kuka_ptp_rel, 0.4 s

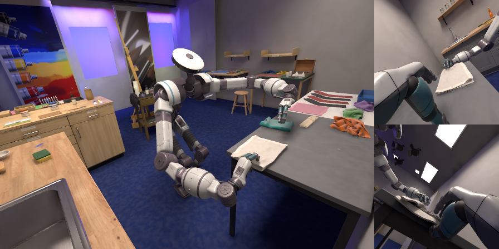R joints 72 29 -23 69 142 -79 -87, 795 -134 804, 1 94 -34, 1 34 94, 35, tips 21 31 154, 30 87 155, 6 86 155. L joints 119 68 -84 96 141 -51 -65, 758 273 908, 13 -41 -90, -28 86 -43, 119, tips 22 12 152, 30 -126 155, 6 -128 154. Torso joints 280. Base. Camera 1176 -866 1407, -72 57 -41, 65 76 -8

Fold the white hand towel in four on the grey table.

R: PTP_REL {A1 0.10, A2 0.14, A3 0.16, A4 0.26, A5 0.01, A6 0.07, A7 0.39}
R: GRIP(18.8)
R: SET_thumb({thumb_x 0.2, thumb_y 6.9, thumb_z 0.1})
R: SET_index({index_x 0.0, index_y -6.4, index_z 0.0})
R: SET_middle({middle_x 0.0, middle_y -7.7, middle_z 0.1})
L: GRIP(119.0)
